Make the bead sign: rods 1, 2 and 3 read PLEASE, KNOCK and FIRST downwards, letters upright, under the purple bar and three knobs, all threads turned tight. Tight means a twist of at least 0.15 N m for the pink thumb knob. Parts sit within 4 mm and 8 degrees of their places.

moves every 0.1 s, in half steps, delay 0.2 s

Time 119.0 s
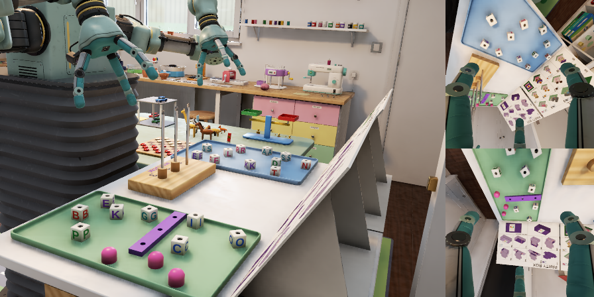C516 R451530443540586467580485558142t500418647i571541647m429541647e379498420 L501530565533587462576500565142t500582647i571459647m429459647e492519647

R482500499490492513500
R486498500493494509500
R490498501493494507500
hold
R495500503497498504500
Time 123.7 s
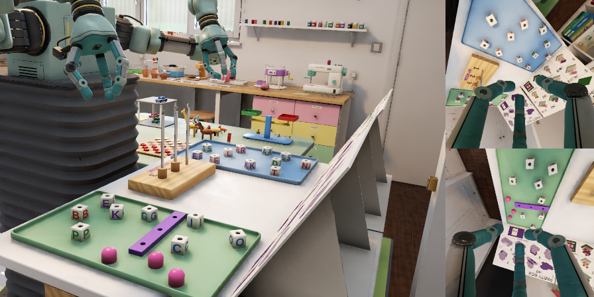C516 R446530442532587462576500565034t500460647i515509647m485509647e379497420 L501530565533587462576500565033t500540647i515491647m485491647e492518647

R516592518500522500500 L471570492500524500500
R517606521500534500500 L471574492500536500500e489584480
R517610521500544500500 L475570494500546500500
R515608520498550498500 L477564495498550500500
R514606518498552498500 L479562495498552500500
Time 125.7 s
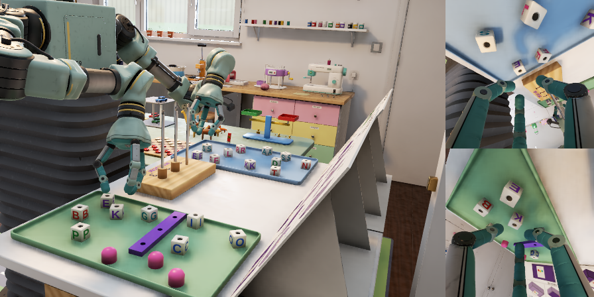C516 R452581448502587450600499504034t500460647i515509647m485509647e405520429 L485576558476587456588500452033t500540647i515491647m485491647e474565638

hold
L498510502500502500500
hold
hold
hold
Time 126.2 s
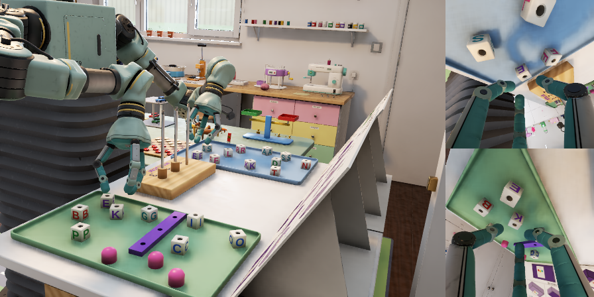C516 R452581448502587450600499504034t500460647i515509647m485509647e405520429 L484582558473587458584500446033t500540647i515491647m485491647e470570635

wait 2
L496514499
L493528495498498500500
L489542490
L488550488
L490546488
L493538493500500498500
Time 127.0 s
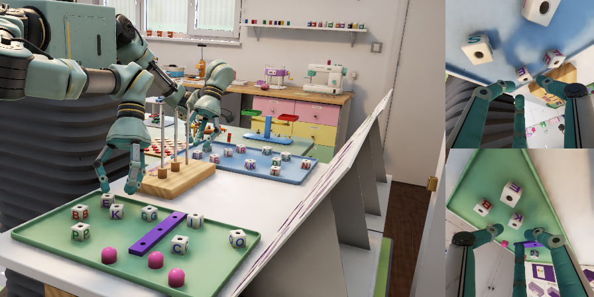C516 R452581448502587450600499504034t500460647i515509647m485509647e405520429 L483585557473586458584500446033t500540647i515491647m485491647e468572634

L496524497
L498514500
hold
hold
hold
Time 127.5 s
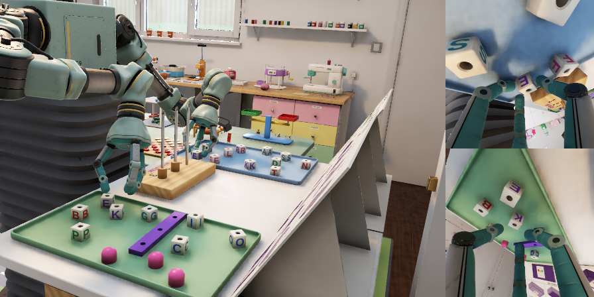C516 R452581448502587450600499504034t500460647i515509647m485509647e405520429 L482591555473587458584500446033t500540647i515491647m485491647e463577631

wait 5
L500500502t500495501i497502500m503502500
hold
Lt500495500
L500502502t500494500i497502500m503501500
Lt500494499m503501500
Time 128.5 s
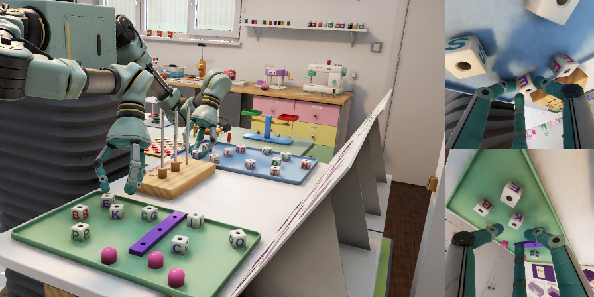C516 R452581448502587450600499504034t500460647i515509647m485509647e405520429 L481591555473587458584500446028t500536647i513492647m487492647e463577631

Lt500494500i497502500m503502500
Lt500493499
Lt500493499m502503500
Lt500491498i498504500m502504500
Lt500490497i498505499m502506499
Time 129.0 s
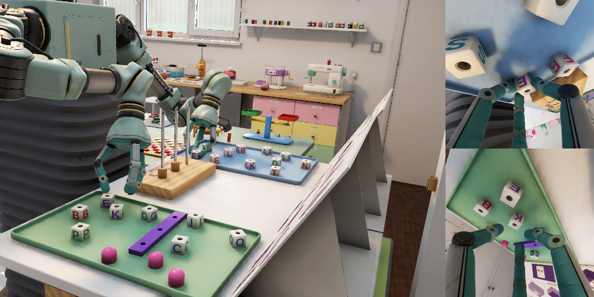C516 R452581448502587450600499504034t500460647i515509647m485509647e405520429 L482591555473587458584500446022t500531648i511493648m490493648e463577631

Li498507498m503507497
Li497507497m503507497
hold
hold
L498486502
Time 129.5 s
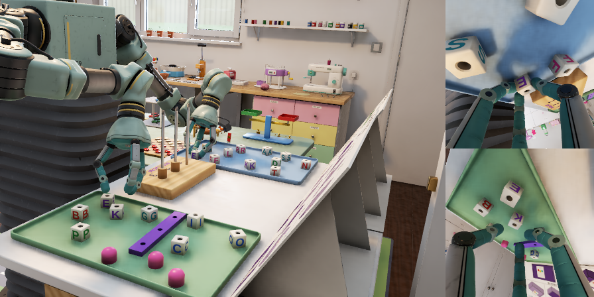C516 R452581448502587450600499504034t500460647i515509647m485509647e405520429 L482591555473587458584500446020t500531648i510493648m490493648e463577631

L498466500e531476492
L503432490500492500500e556456492
L507406481500482500500e573440486
L509400469500464500500e574438480
L508406461500446500500e565444473
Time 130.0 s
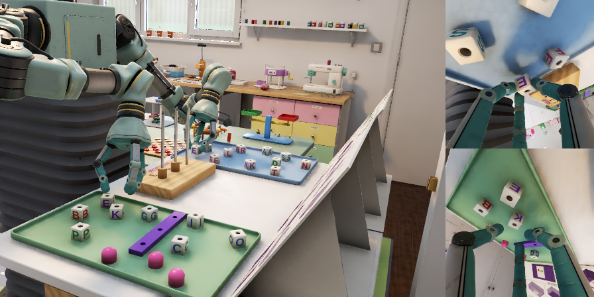C516 R452581448502587450600499504034t500460647i515509647m485509647e405520429 L482585554474587457585500448020t500531648i510493648m490493648e466574631

L506416456498432502500e557448468
L509420455498426502500e558444462
L509422455498424502500e563434456
L509424455498424500500e570420447
L509424453498424500500e573406440
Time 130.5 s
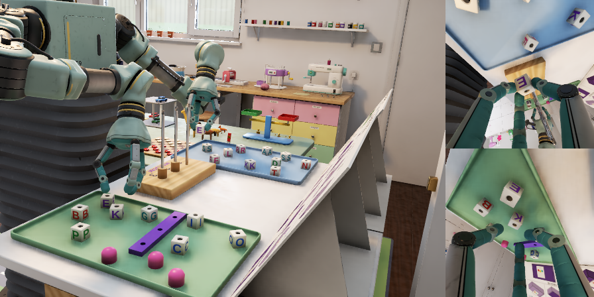C516 R452581448502587450600499504034t500460647i515509647m485509647e405520429 L484567545492587451599500484020t500531648i510493648m490493648e478564629

L509426453498424500500e576388432
L509424453498424502500e574370422
L509424453498424502500e570354417
L505424450498422502500e562338406
L501426448498422502500e548326394
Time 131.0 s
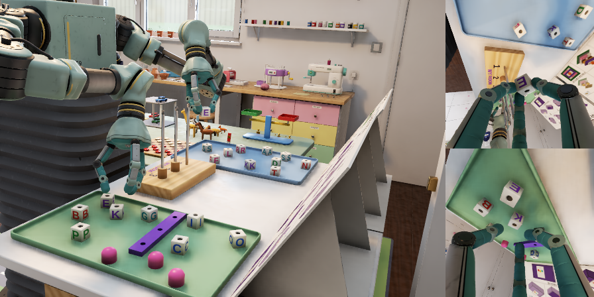C516 R452581448502587450600499504034t500460647i515509647m485509647e405520429 L487552535518587453594500534020t500531648i510493648m490493648e492546620

L490430444500422502500e531314381
Re485506494 L480436443500424500500e512310372
L456450439500428500500e490314361
L438470441498436500500e468340354
L440496453498454500500e467396378
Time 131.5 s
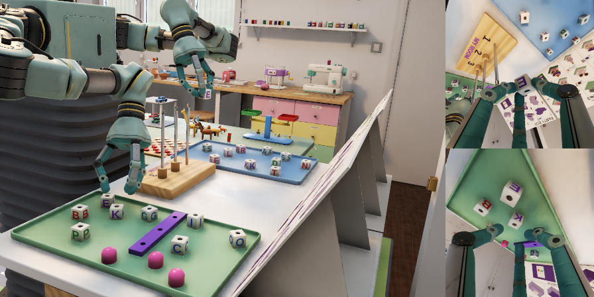C516 R452581448502587450600499504034t500460647i515509647m485509647e405520429 L486538524538587468565500576020t500531648i510493648m490493648e501513603

L456518471
R499500506 L475524488
hold
hold
L498502502500500500500
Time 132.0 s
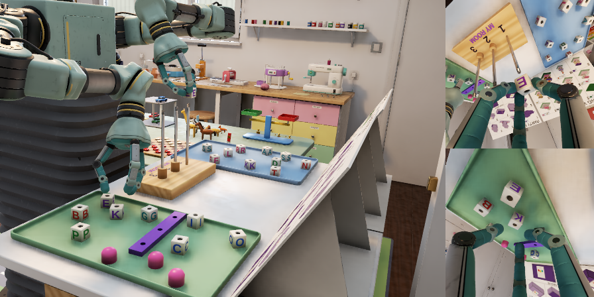C516 R452581448502587450600499504034t500460647i515509647m485509647e405520429 L477537516545587478544500590020t500531648i510493648m490493648e498494585

L498502502
hold
hold
R500504502 L500510502
R500508502500498502500 L498518502
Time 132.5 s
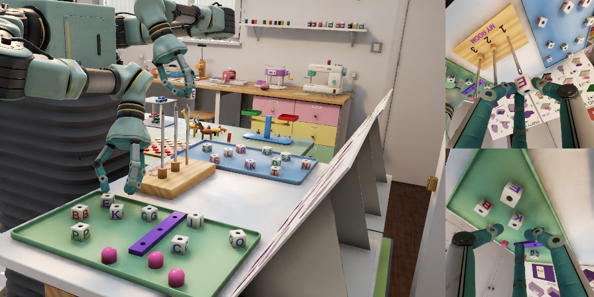C516 R452581448502587450600499504034t500460647i515509647m485509647e405520429 L477538516545587478543500590020t500531648i510493648m490493648e497494584

R498516498500496502500 L498524502
R497522495498494502500 L498526502500498500500
R497528493498494500500 L498530502
R499530494498494500500 L498538502500498498500
R499530494500496500500 L498560502e496554473
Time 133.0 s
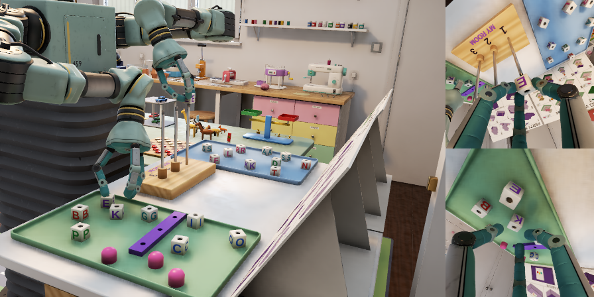C516 R452583448502587450600500505034t500460647i515509647m485509647e404521429 L477541516545587478543500590020t500531648i510493648m490493648e498496583

R501528496 L500582502
R501524496 L499602504
R500520500 L499616504
R500516500 L499622504e485618490
R498512500 L499624504e479626493
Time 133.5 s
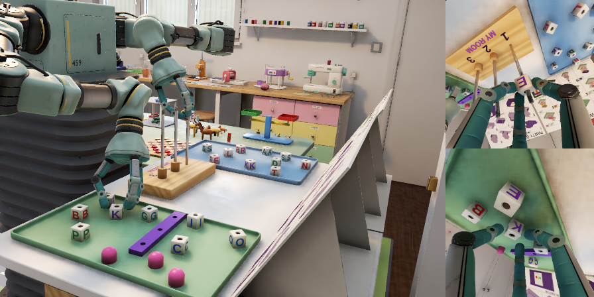C516 R452589446504586450600501508034t500460647i515509647m485509647e402526429 L477553516546586479542499591020t500531648i510493648m490494648e498507582

L499622504e472630498
L497614504e468618499
R499500504 L497590504e472590500
L497566504e476562497
L499538504e485532492
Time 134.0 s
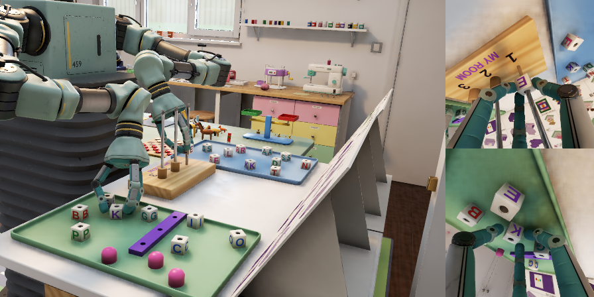C516 R452591445504586450600500508034t500460647i515509647m485509647e401528429 L477578516546586479542499591020t500531648i510493648m490494648e495531584

Le490514486
hold
hold
hold
hold
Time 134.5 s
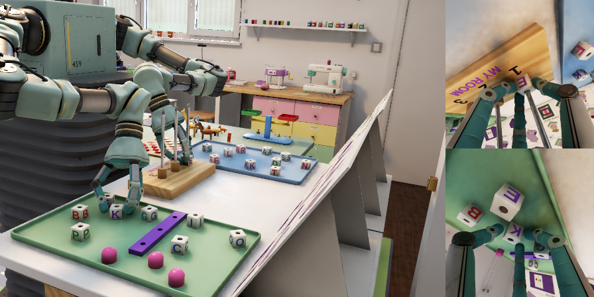C516 R452591445504586450600500508034t500460647i515509647m485509647e401529429 L477585516546586479542499591020t500531648i510493648m490494648e492540586

hold
Rt500505500i497499500m503499500
hold
Ri497499500m503499500
Rt500505500i498498500m502498500
Rt500505500i498498500m502498500
Rt500505500i498498500m502498500
Rt500505500i498498500m502498500
